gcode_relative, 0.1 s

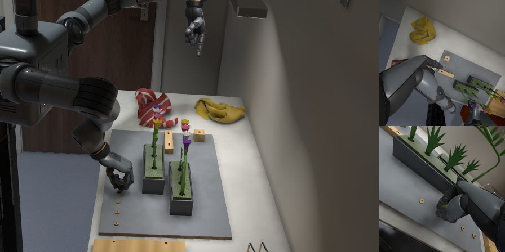R 362 -41 41, 1 0 -100, 97 24 1, 1, tips 17 37 123, 24 54 124, 6 56 124, -13 40 64. L 488 424 388, -11 -85 -52, -26 -48 84, 70, tips 17 12 122, 29 -105 124, 6 -44 75, -13 -41 66. Base. Camera 752 -1475 1092, -11 87 -48, 98 18 9

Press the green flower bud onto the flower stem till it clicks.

T1 G91 G1 X0.8 Y-0.2 Z20.2 A0.0 B0.0 C0.0 S0.0
T2 G91 G1 X0.0 Y0.0 Z0.0 A0.0 B0.0 C0.0 S70.6
